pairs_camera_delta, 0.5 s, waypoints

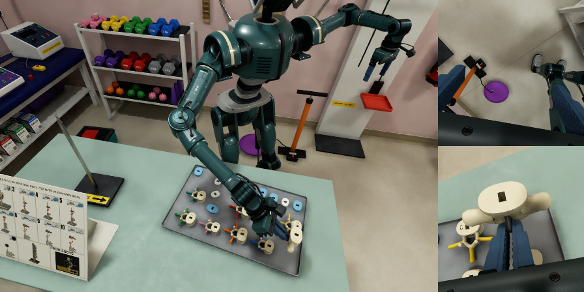R 205 282 766, 65 69 33, -35 65 -68, 6. L 718 -325 1105, -2 72 70, -87 33 -37, 110. Base. Camera 840, 2 -71 -70

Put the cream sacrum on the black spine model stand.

R: position x=-148 y=-88 z=-30 rotation rx=-0.8 ry=+15.5 rz=+14.3 grip=-3 | base forward=+0 left=+0 turn_left=+0.0
